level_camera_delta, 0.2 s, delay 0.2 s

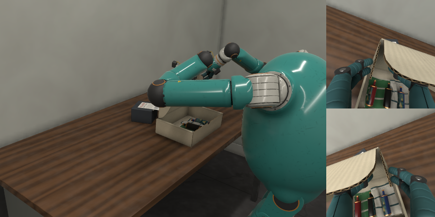R 187 472 1578, -59 71 38, 71 24 67, 36, tips 0 -26 146, 12 25 147, -12 30 146. L 50 473 1395, -53 71 46, 45 -22 87, 36, tips 0 26 145, 12 -25 146, -12 -30 147. Base. Camera 704, 1 38 93, 100 -3 0

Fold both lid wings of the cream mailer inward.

R559490499478487493505t500495500i500505500m500497500 L530482454490510479506t500505500i500495500m500501499 B500500500
